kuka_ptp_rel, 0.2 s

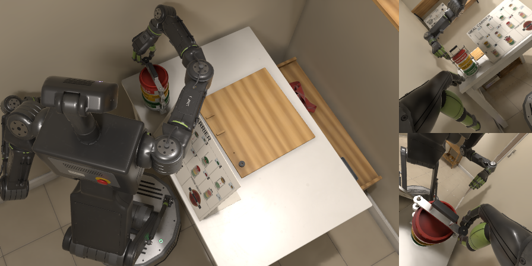R joints 82 8 -86 51 119 -89 -93, 499 9 226, 0 0 -100, -71 71 0, 19, tips 15 29 124, 24 62 126, 7 63 125, -9 40 58, -21 40 53. L joints -35 12 38 132 86 -85 -66, 234 253 143, 21 -31 -93, -55 75 -38, 96, tips 15 12 123, 21 -106 124, 4 -106 125, -13 -107 122, -28 -104 102. Torso joints 473. Base. Camera -356 -372 1650, 39 6 -92, 24 -97 4

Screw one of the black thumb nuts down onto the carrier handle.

R: PTP_REL {A1 -0.03, A2 9.12, A3 -1.28, A4 15.93, A5 -4.03, A6 17.37, A7 25.61}
R: GRIP(4.1)
L: PTP_REL {A1 0.03, A2 0.03, A3 0.03, A4 -0.15, A5 0.06, A6 -0.02, A7 -0.09}
